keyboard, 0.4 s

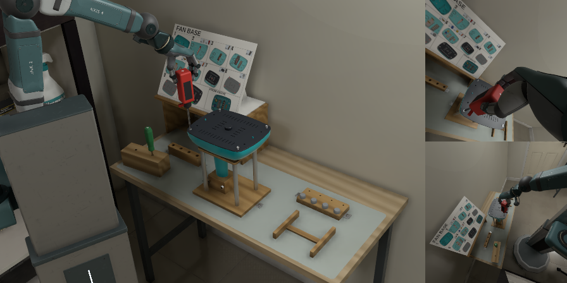R -147 718 1499, 1 100 -3, 81 1 59, 36, tips 25 22 124, 20 74 125, 4 72 126. Base. Camera 1194, -4 54 84, 100 7 0

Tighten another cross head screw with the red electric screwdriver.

> a4 r6 w6 k1 q4 l1 x16 thumb 6 10 -5 index 0 -5 -1 middle -1 -4 -1
